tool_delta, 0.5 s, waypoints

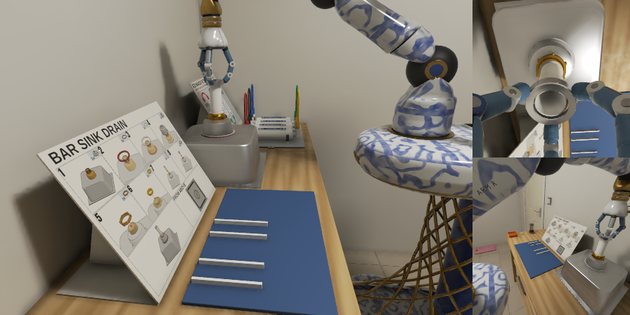R -72 101 976, 0 100 -1, 73 0 -68, 51, tips 0 -34 146, 29 16 146, -29 17 147. Base. Camera 1202, -1 35 94, 100 4 0

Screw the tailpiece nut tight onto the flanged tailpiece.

R501500540500500500485t500507498i492496498m509495497
